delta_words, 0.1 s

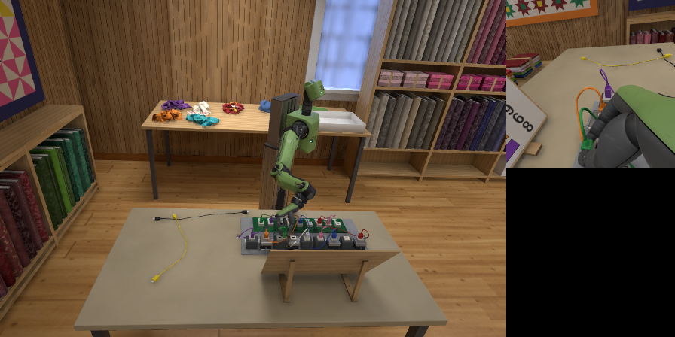R 189 875 1039, 2 76 -64, -100 1 -2, 3, tips 15 34 124, 16 58 125, 7 45 62, -11 43 56. Base. Camera 1801, 3 47 88, 100 -6 0

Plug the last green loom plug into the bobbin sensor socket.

R left 3 up 8 away 4 cw 1 tipleft 1 close 3t501513495i502487495m500500500r500500500 B500500500
